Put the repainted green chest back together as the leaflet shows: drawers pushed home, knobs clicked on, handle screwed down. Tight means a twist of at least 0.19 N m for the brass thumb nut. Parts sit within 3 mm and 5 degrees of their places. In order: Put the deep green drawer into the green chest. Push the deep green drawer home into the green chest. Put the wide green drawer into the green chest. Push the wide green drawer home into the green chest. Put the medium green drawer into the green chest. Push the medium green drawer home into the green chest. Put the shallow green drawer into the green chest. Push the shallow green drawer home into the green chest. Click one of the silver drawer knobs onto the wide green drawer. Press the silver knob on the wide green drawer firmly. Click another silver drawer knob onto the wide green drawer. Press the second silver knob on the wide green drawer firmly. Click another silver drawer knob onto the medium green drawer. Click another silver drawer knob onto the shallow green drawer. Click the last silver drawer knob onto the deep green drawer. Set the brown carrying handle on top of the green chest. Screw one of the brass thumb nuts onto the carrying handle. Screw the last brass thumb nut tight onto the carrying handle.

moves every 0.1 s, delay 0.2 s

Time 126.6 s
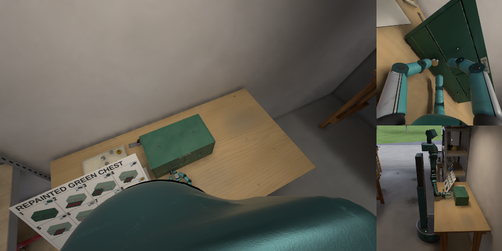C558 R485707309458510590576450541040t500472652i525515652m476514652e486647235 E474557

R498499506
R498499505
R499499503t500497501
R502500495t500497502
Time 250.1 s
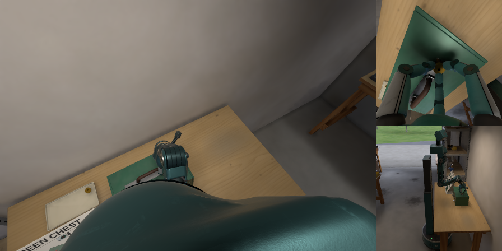C558 R479676310500600500552500414019t500482651i515509650m485509651e495647237 E474557

hold
Rt500519489i476486484m525485482
Rt500507497i491495496m509494495
Rt500499500i501500500m500500501
Rt500499500m499500500
Rt500498500i501501500m499500500
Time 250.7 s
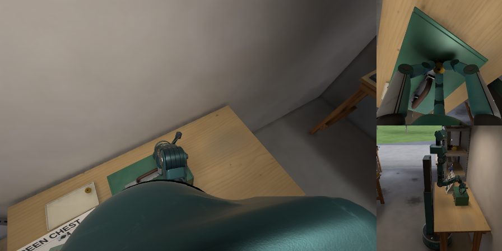C558 R479676310500600501551501414020t500481651i516509651m485509651e495647236 E474557

hold
Ri500500499m500500499
hold
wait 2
R500500500499498500500
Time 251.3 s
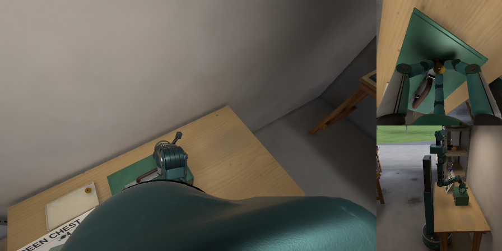C558 R479676310500600501550501414025t500479651i518510651m482510651e495647236 E474557

R500500500499486500500
R502500501500473500500
R509501506500466500500
R514501511500468500500t500501500
R499500513500480500500
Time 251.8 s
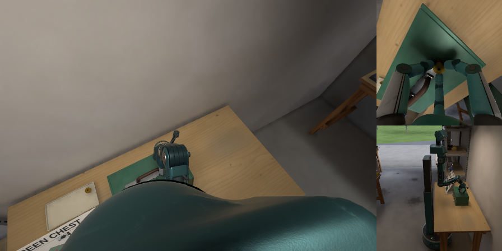C558 R479676310500600500566500425025t500479651i518510650m482510651e494647238 E474557

R480500509500492500500t500502499m504498498
R475499493m507496498
R483499480m512493496
R503500478t500499500m512493496
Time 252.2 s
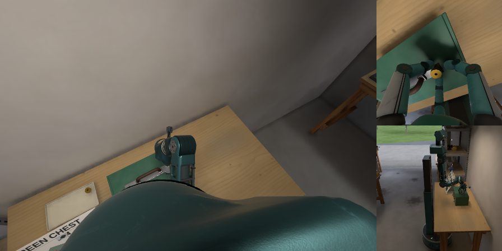C558 R478676314500600499586500449031t500479651i518510650m474515654e493647246 E474557

R521502483i493496498m502499499
R524501502i489494497
R515500521m498501501
R498501527t500509498i499499500
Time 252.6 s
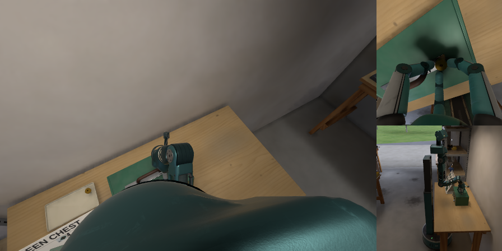C558 R480676306500600500586500449026t500477651i521512652m485509650e495647238 E474557

R481501517t500511497
R476500496t500504499i501501500
R482499479t500500499m511494496
R502499477t500498500m512493495
